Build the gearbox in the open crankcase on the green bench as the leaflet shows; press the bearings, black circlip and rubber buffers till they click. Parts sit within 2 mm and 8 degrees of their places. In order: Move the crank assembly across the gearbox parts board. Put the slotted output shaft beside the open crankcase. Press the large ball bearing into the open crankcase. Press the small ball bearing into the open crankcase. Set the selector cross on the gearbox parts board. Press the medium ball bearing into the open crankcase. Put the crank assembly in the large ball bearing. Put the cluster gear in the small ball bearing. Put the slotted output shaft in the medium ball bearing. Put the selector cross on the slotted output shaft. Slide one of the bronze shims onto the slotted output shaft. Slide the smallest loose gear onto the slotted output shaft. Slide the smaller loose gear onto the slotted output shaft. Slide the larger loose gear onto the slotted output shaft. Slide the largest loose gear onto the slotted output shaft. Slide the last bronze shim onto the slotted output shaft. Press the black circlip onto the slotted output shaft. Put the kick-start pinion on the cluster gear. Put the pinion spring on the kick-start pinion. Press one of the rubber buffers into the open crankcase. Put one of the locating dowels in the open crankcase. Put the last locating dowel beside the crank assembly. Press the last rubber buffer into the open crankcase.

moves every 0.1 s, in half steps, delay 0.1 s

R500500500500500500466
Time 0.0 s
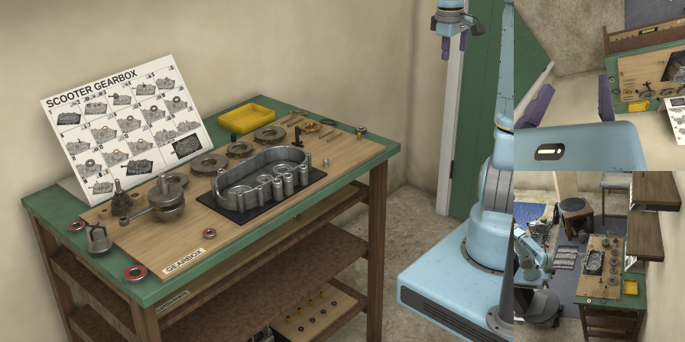C530 R610640622500600499426499433072e622572543

R486502495500504502500
R465506489498512504500
R436510481498522504500
R414514477499530506500
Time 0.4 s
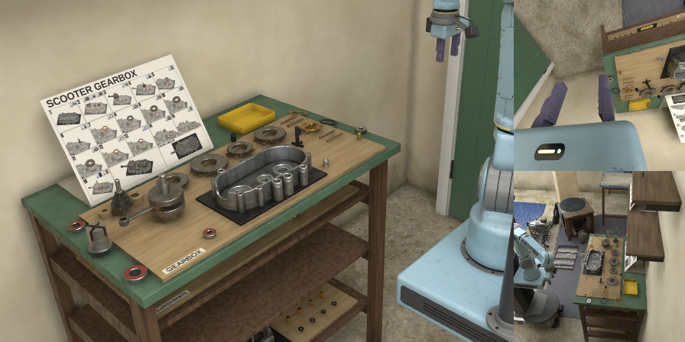C530 R605641620498600498422498438044e621572543

R401516472497534508500
R397518471495534510500
R397518471495534510500
R397518471495536508500
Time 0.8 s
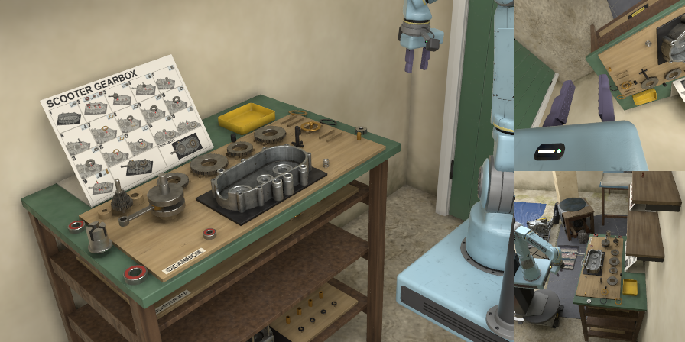C530 R583645614492600497409491459038e617572543

R399516473495534508500
R397516473493534509500
R399516471493534509500
R397516471493534509500
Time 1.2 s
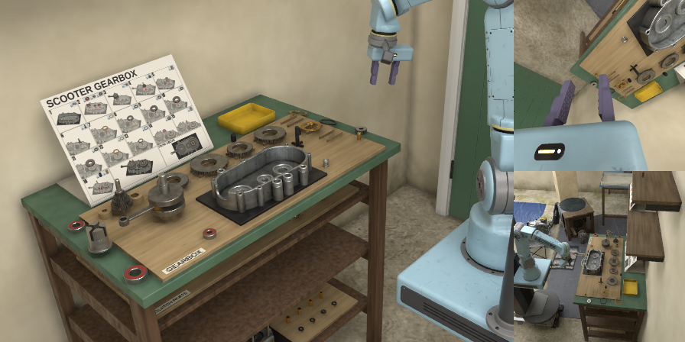C530 R560648608485599496402485486038e613573546

R399514471491534509500
R397516473491536509500e475514534
R399518473491536509500
R399516471491534509500
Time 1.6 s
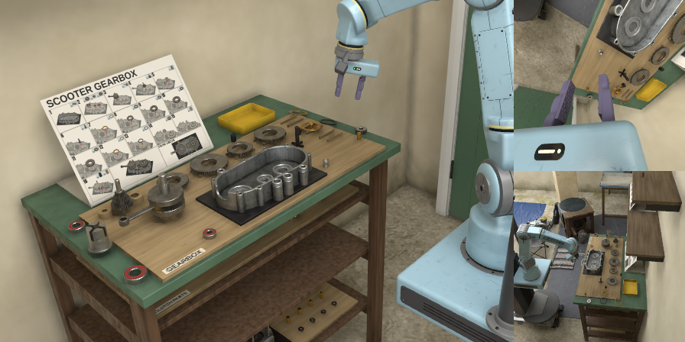C530 R537652602478597495403479513038e607575553

R397516471489534509500
R397516473489534509500
R397516473487534507500
R397514471487534507500
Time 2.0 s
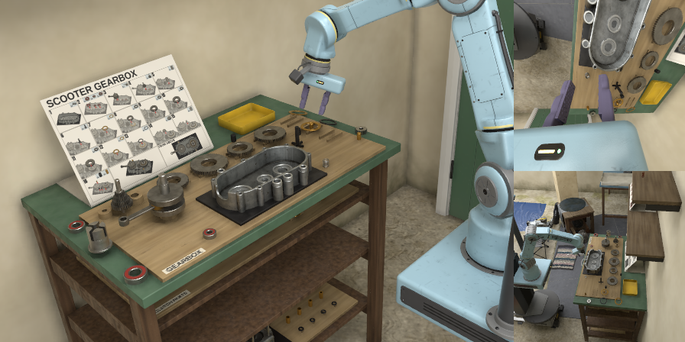C530 R515656596471596493411476539038e597579559

R397516473487532507500
R399516473487532509500
R397516473487534507500
R399516473487534507500e433534510
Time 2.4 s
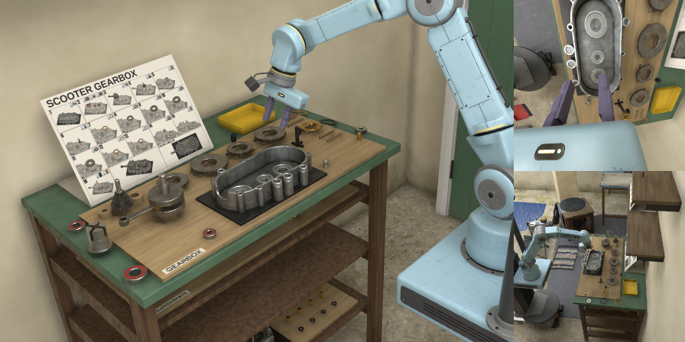C530 R492660589465593491425477563038e583585563

R399516475485532507500
R397514475483532508500
R395516473485532507500
R397516475485532507500
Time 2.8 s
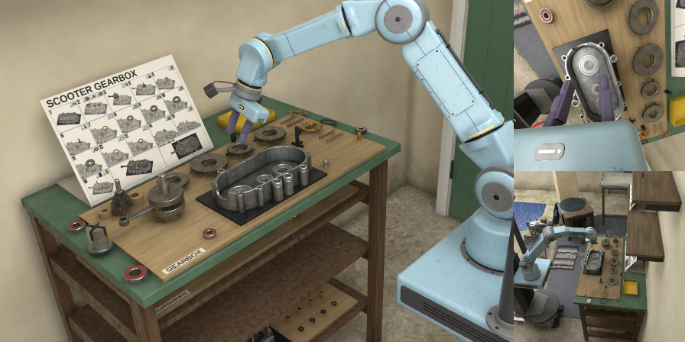C530 R469663583458590490444483581038e567593564

R399516475483530508500
R397516475481530508500
R408514478482528506500
R416512479484526505500
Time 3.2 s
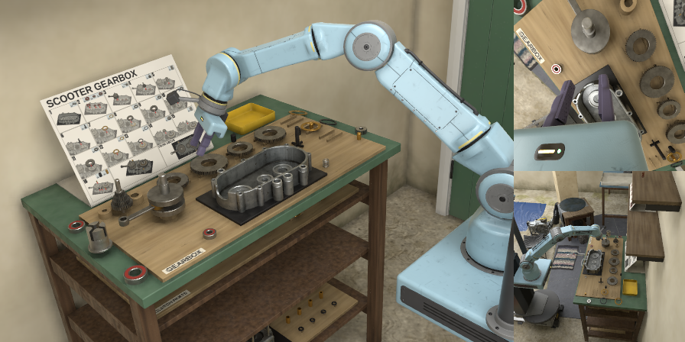C530 R447667576452587489465493594038e551605561

R435508486488520505500
R457506492492512503500
R476502498496508502500
hold
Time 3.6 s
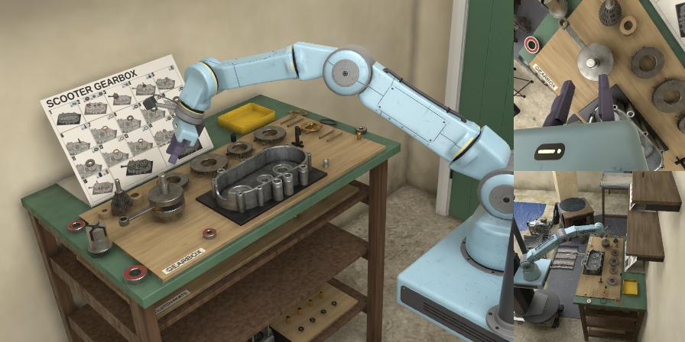C530 R434669573449585488478500598038e539617557

R500500502
hold
hold
hold
R492520501
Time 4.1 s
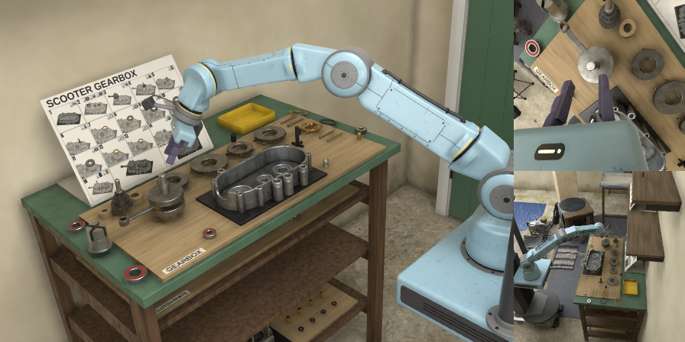C530 R434669573448585489479500598038e538617557

R486544499
R482558498
R484556495
R483556493e485534507
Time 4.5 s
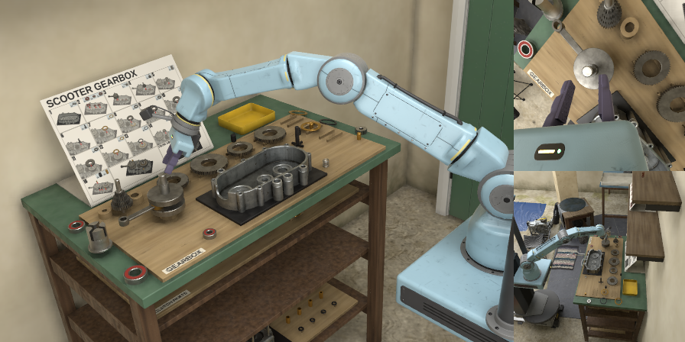C530 R431677573448585489479500598038e536622557

R485556491
R489544491
R493530489
R497514494
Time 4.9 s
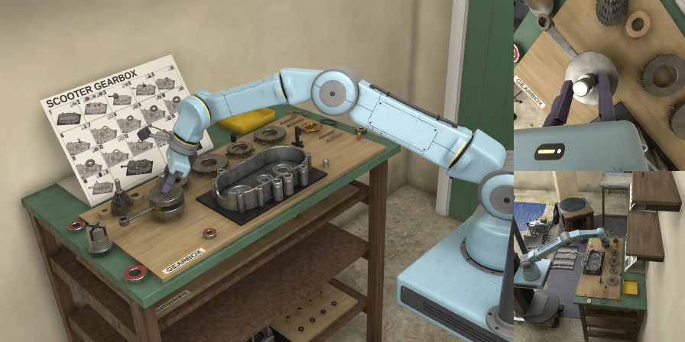C530 R428688571448585489479500598038e532629558

hold
hold
R500500500500500500478
hold
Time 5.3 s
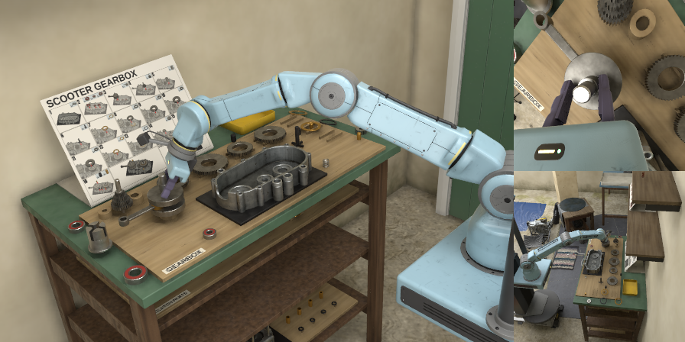C530 R428690570448585489479500598038e532629558

hold
hold
hold
hold
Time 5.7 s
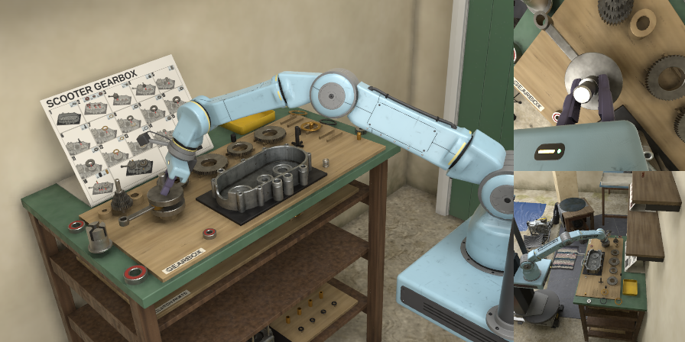C530 R428690570448585489478500598024e532629558

R500496502500500500490
R500482502
R500466502
R502454504
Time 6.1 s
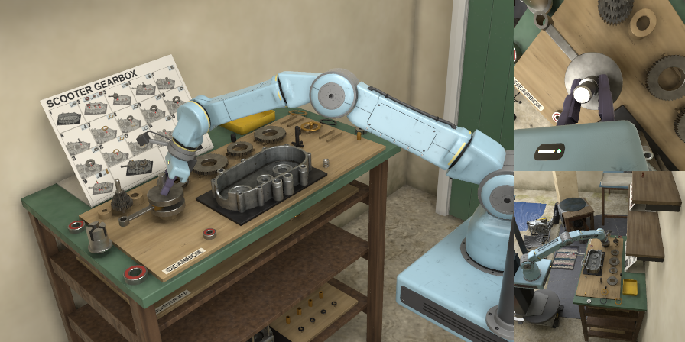C530 R428690570449585489478500598024e532629557

R511450513500504502500
R527450534500512502500
R539456555500520500500
R548474566498524502500
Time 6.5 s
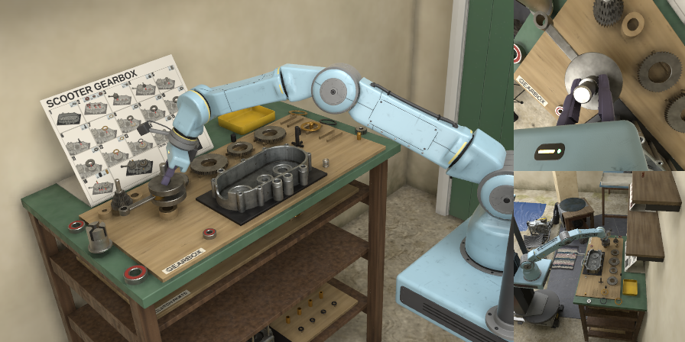C530 R430683574449585492483499598024e534625557

R550498572498526502500
R546512564498522502500
R534518543498516502500
R520524520
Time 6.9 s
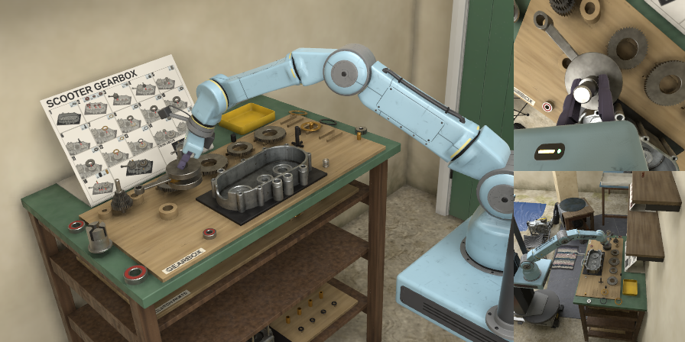C530 R440683589447585501501499600023e541617561

R509518507498504500500
R504506502
R502494500498500502500
R504488500
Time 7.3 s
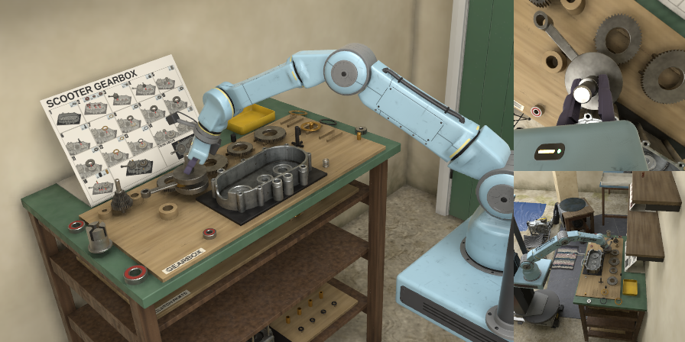C530 R442689592448585503505499600023e541618563

hold
hold
R502494498
R502496498498500502500
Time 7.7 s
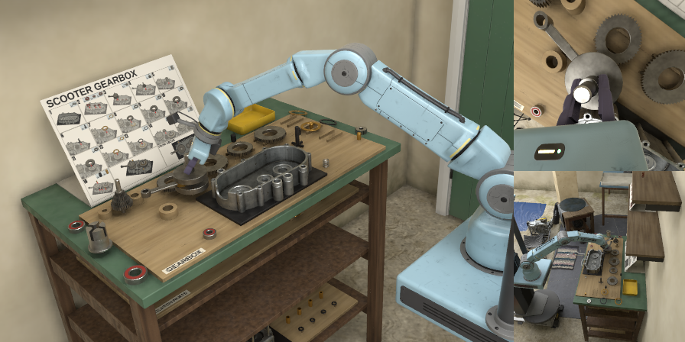C530 R442689592448585503505500600023e541618563

R504498500
R504498500
hold
hold
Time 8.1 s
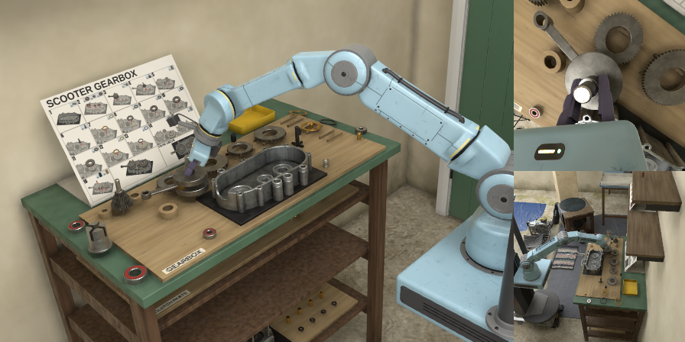C530 R442690592447585503505500600023e541619563

hold
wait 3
R504488500
hold
R504488498
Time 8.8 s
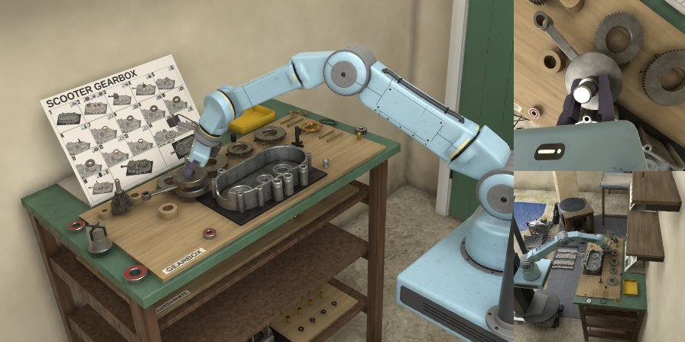C530 R442691592448585503505500600023e541619563

R504488498
hold
hold
R504492500
R504498500
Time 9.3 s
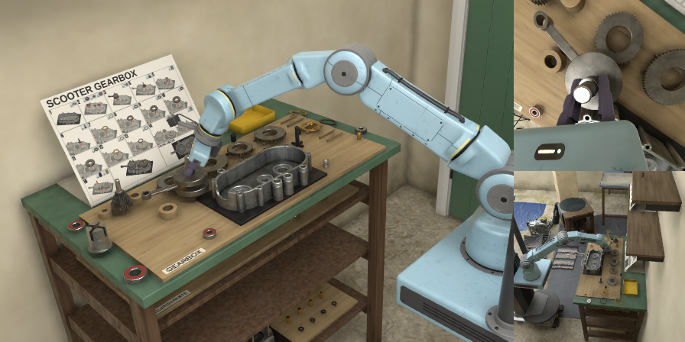C530 R442690592447585503505500600023e541618563

R502502500
R502502500
R502492500
hold
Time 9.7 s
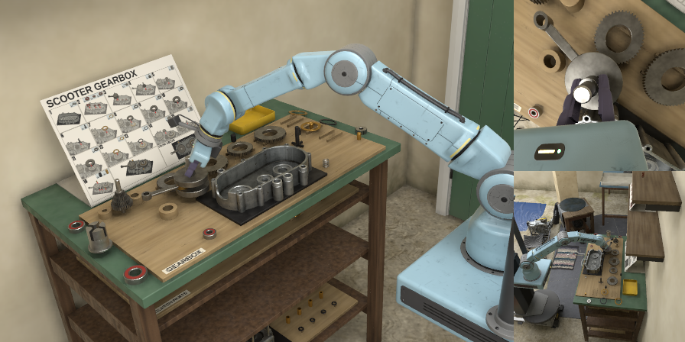C530 R442691592447585503505500600023e541619564

hold
hold
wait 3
R500500498500500500514
R500500498500500500509
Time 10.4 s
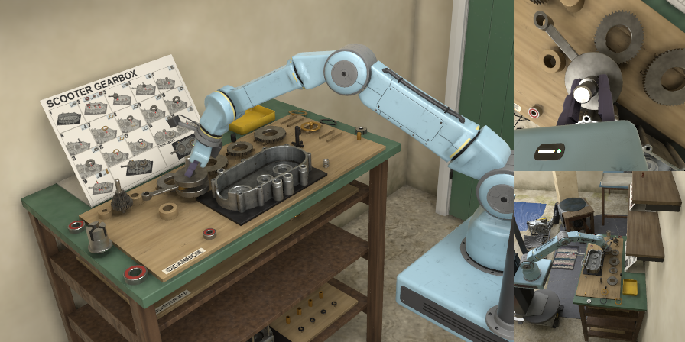C530 R442691592447585503505500600023e541619563

hold
R502504500
R500500500
R500484502
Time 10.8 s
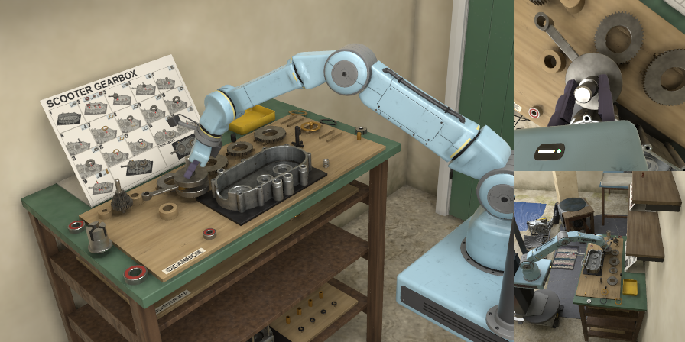C530 R442691592447585503505500600033e541619563

R500466504
R502446504
R500438498500500502500
R491444487500500504500
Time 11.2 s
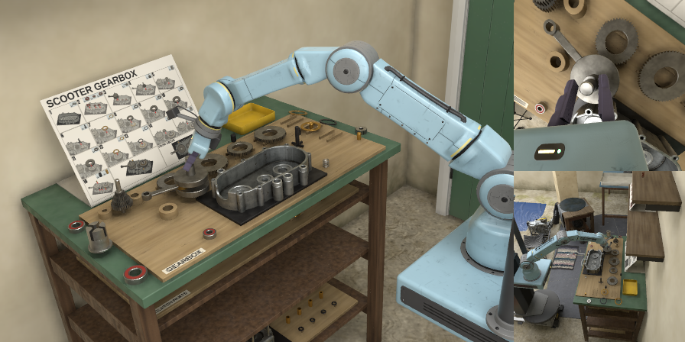C530 R442684592447585503505500600033e542616562

R478456472501500510525
R457464447501500516500
R443464425500500524500
R434470415500500528500
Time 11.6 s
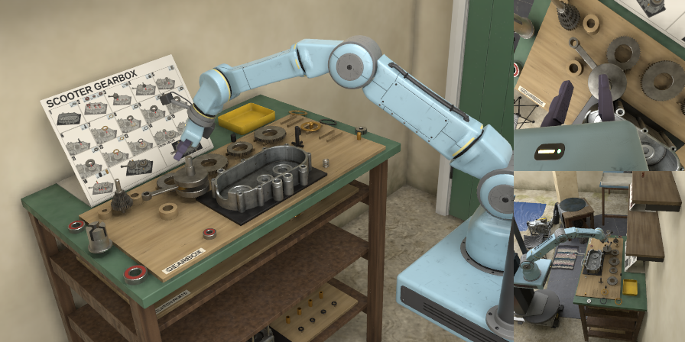C530 R437673586441581503505500600046e542613558

R432480413500500528500
R430496410501500530500
R430514410503500530500
R437534417502500528500
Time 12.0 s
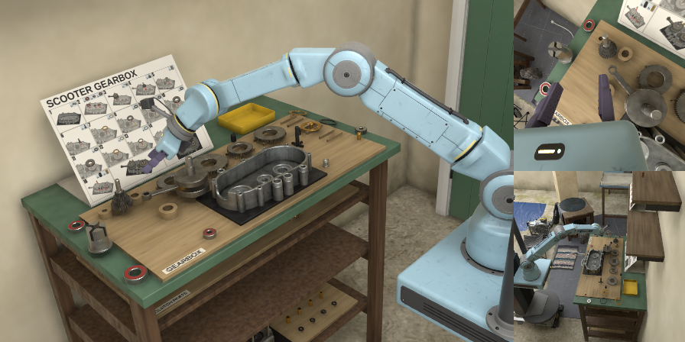C530 R424668569427568503505500600058e538614548

R441550423502500528500
R452558438502500524500
R462558451502500518500
R473546466499500514500
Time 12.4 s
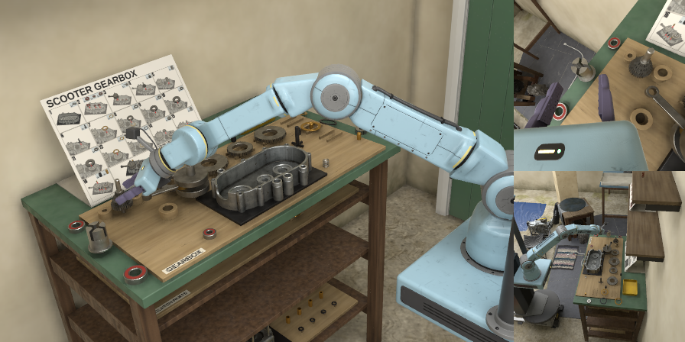C530 R409678550414550504505500600058e529623541

R484530479499500510500
R493514491e495516508
hold
hold
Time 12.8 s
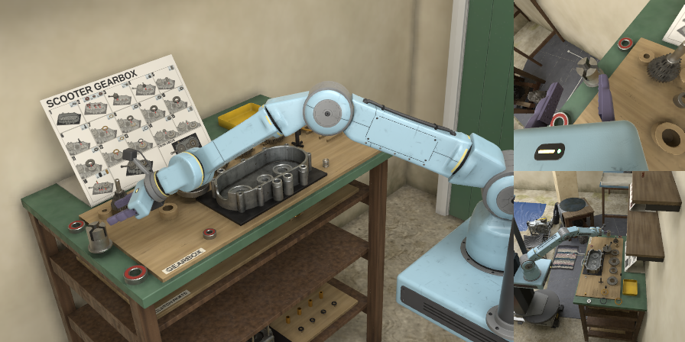C530 R405686544410544504505500600058e526630540

hold
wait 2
R500502500
hold
R498502502
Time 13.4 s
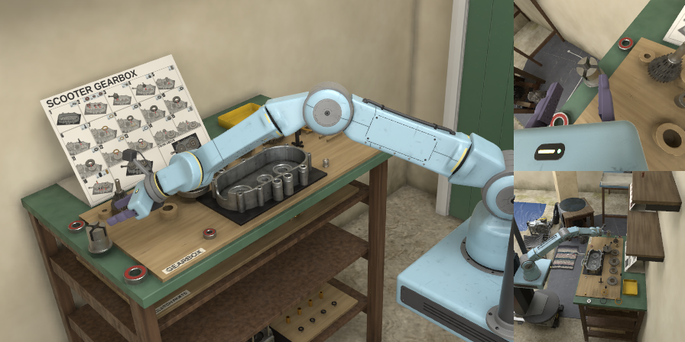C530 R405685545410544504505500600058e526630541

hold
hold
hold
R488512499
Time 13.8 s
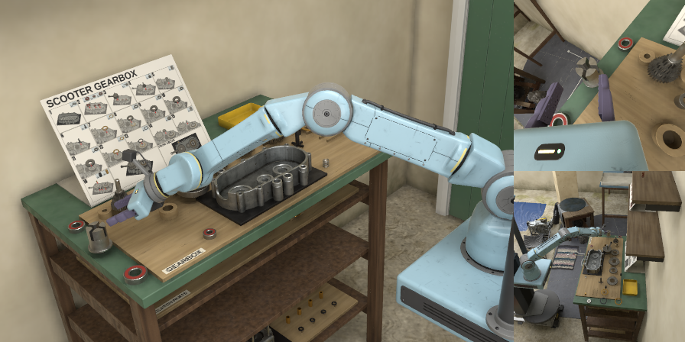C530 R405686545410544504505500600058e526631541

R472524500502498500500
R462532501
R462530501500500500500
R462530499
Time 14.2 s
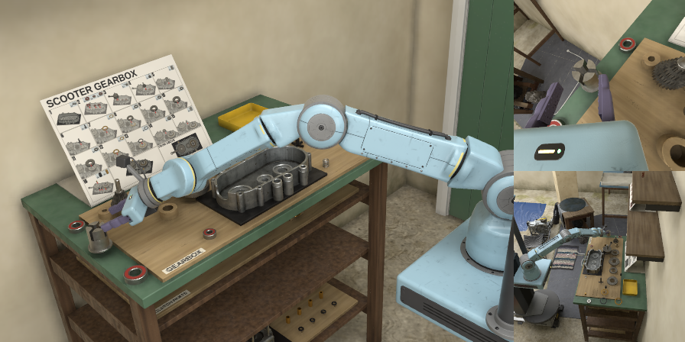C530 R400690545410544504504499600058e522639539

R464530497
R472522496
R481514494
R492506495
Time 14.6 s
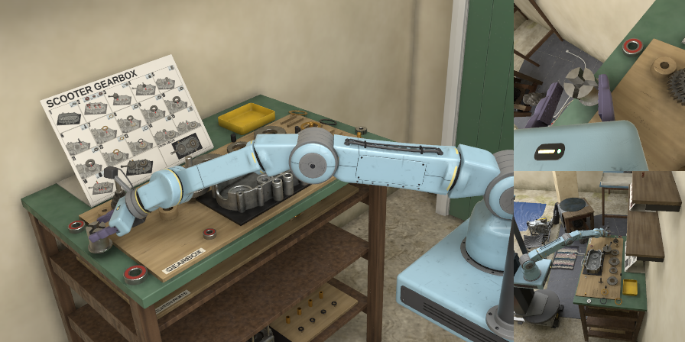C530 R392696544410544504504500600058e517655534

hold
hold
R500500502500500500478
R500500500
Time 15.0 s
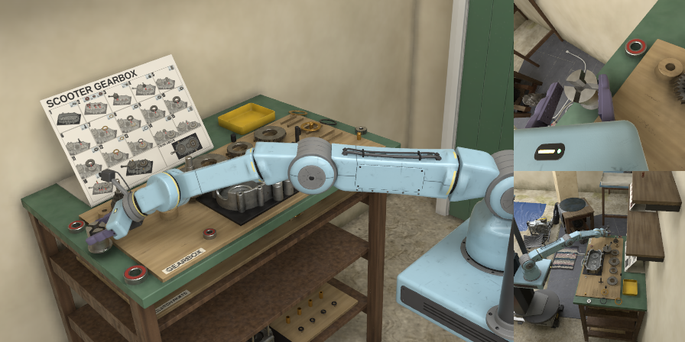C530 R391697544410544504504500600058e516659532

hold
hold
hold
hold
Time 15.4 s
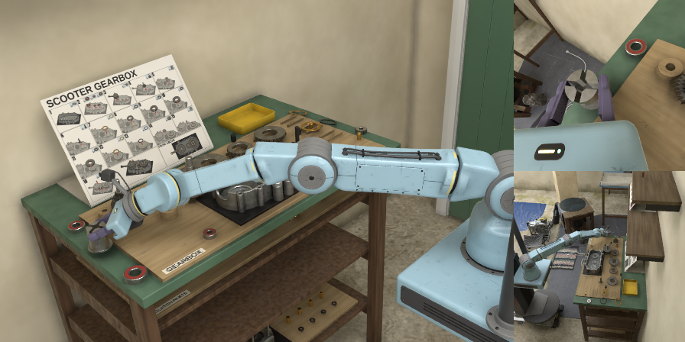C530 R391697544410544504504500600043e516659532

R500496502
R500482502500500500490
R502462504
R513442511
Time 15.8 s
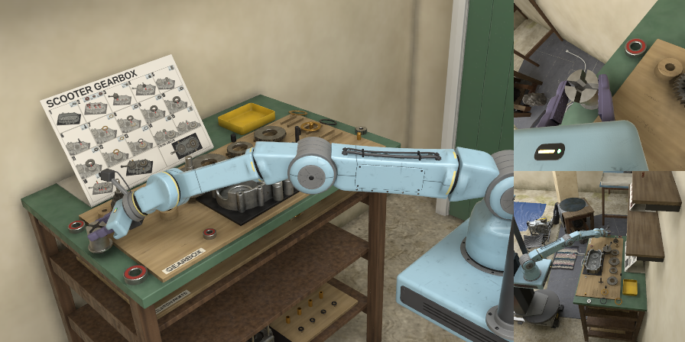C530 R391696544411545504504499600043e516658532

R526434522498498502500
R539426539498496500500
R548420548500494500500
R555416552500494500500
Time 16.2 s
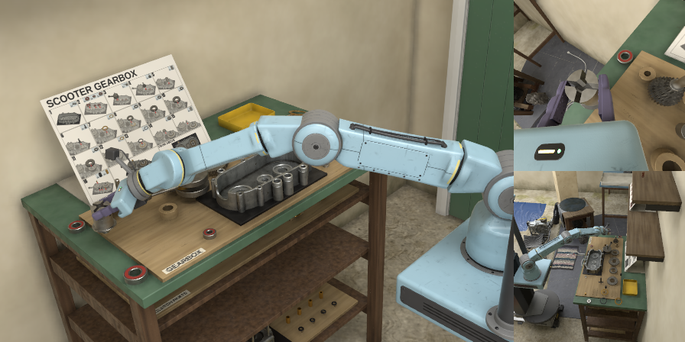C530 R395686548410544503503500600043e521642538

R559420555500494500500
R563428561500494500500
R568438568498494500500
R570454570498494500500
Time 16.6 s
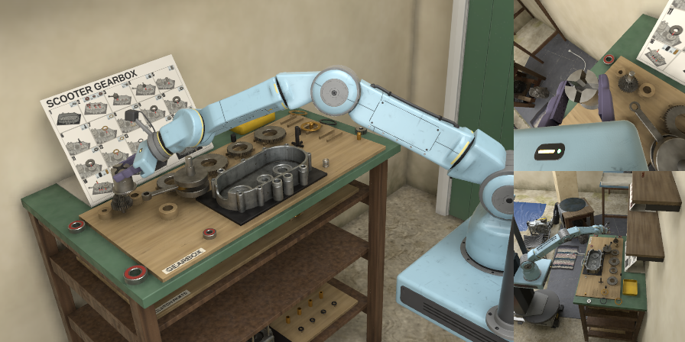C530 R409667561411545499498499600043e533623553

R575464576500494500500
R577478578500494500500
R579490578498492500500
R579496580498492500500e578502592
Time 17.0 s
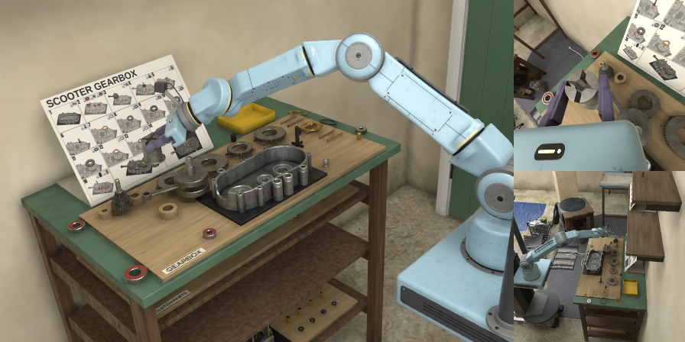C530 R423660575411545495494499600043e549614570

R579500582500494502500
R577508580500494502500
R577516578498492500500
R577530578498494500500
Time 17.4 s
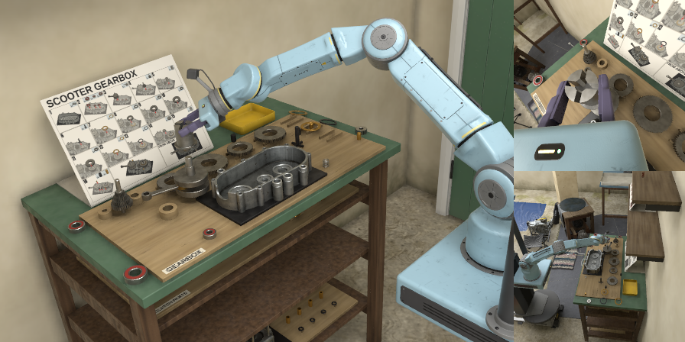C530 R442660594411545490488498599043e566615588

R573544574498494500500
R568556568498494500500
R562564565498494502500
R557574559498494502500
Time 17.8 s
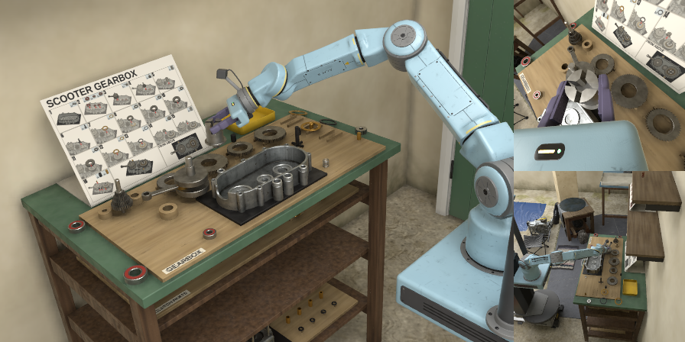C530 R458669610412545485483499599043e581622602

R555578555
R548570546500496500500
R539562539500496500500e533560531
R524548524498498500500
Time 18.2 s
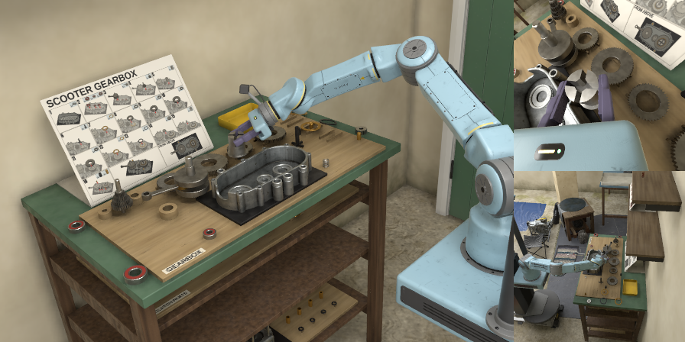C530 R470686622412544482479499598043e591637612

R511534511
R502514502
R502504500
hold
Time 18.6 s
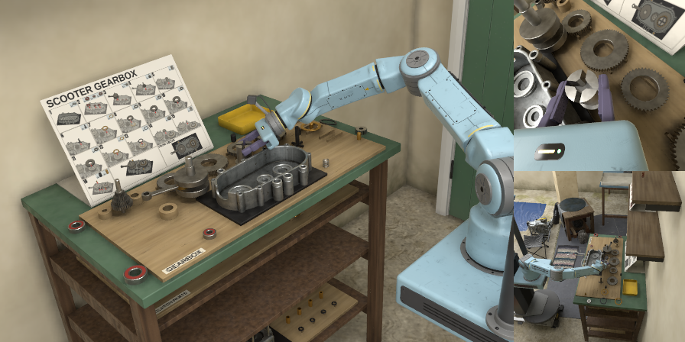C530 R473694625412544481478500598043e593644615

hold
hold
R500502500500500500515
R500502500500500500510
hold
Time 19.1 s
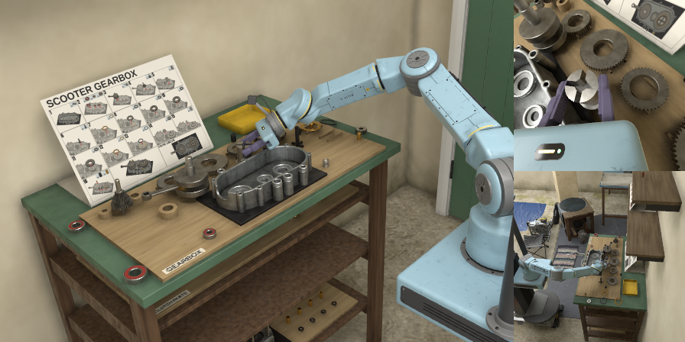C530 R473694625412544481478499598044e593644615

hold
R500498500
R500486502
R498466502
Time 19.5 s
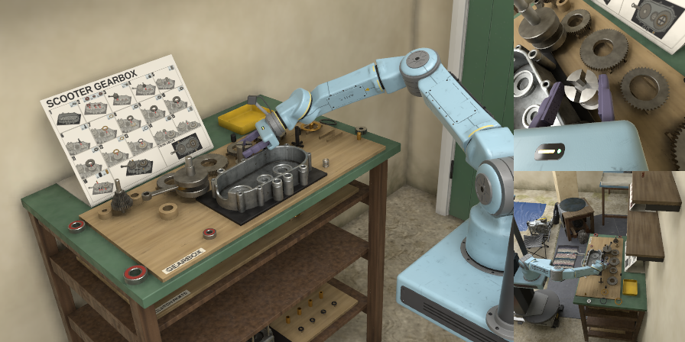C530 R473694625412544481478500598053e593644615

R496440498500500498500
R493426487500500496511
R479430462501500492500
R464450435503498488500
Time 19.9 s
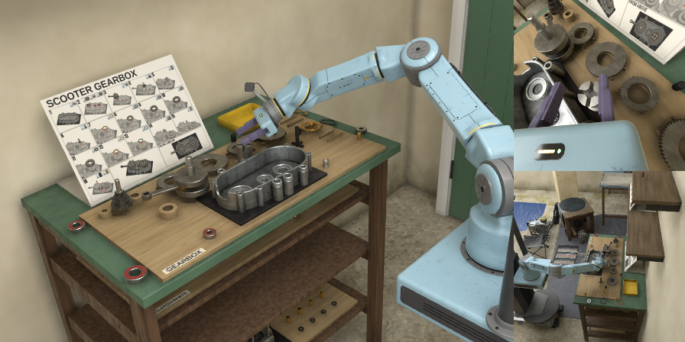C530 R473685625413545481479500598053e592635612

R457472421503500488500
R457486417503500488500
R452496412503500488500
R450502406503500488500
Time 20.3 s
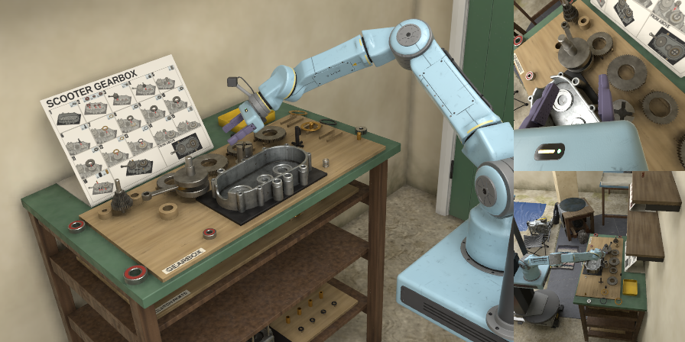C530 R464675609417553482478500598064e582620601

R450502406503500488500e434464433
R450502408503500488500e434468429
R450502406503500486500e431470420
R447502402503500486500e430474414
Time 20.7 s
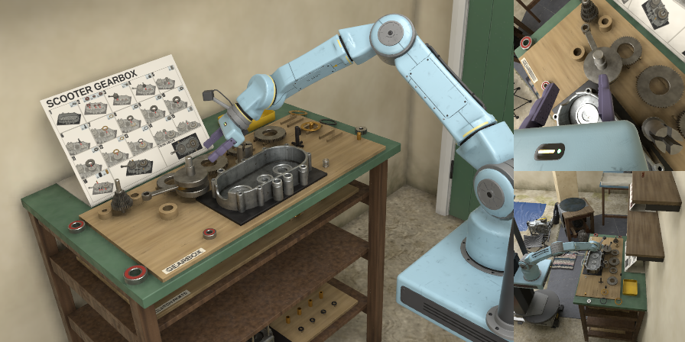C530 R453676588423561483478500598064e567612586

R447500402503500486500e434480409
R450502406503500488500
R452506406503500488500
R452512408503500486500
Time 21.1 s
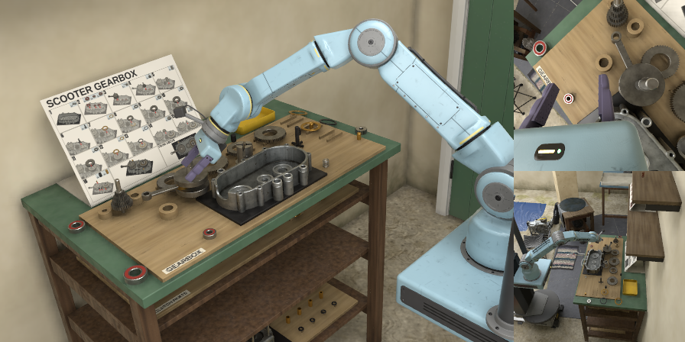C530 R442676567430569484478500598064e552608567

R450522406503500486500
R452532410503500488500
R452544414503500488500
R455550418503500488500
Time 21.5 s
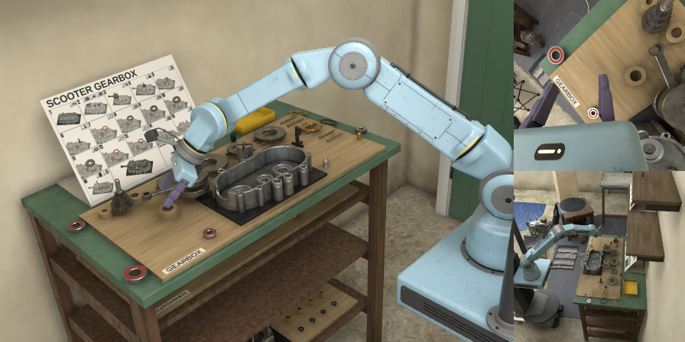C530 R432679550436576485478500598064e539612548

R459562421503500488500
R464564427503500490500
R466560437503500492500
R471554446501500494500
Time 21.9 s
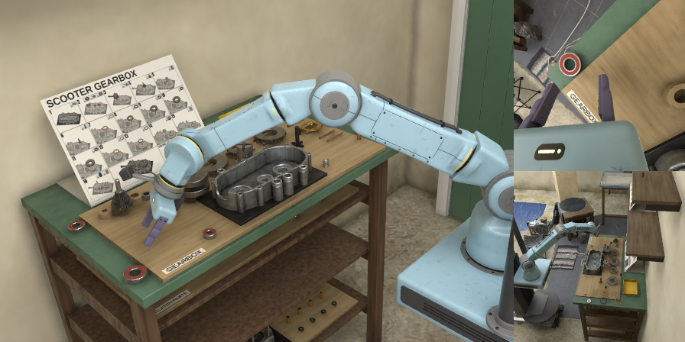C530 R422693530444582488478500598064e527624533

R481540464501500494500
R486524477
R493510489
hold
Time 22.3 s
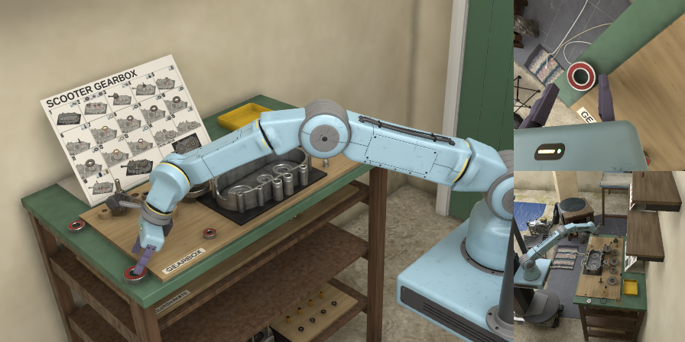C530 R417702521448585489478500598064e522635526

hold
R500500500
R500504500
R496516498
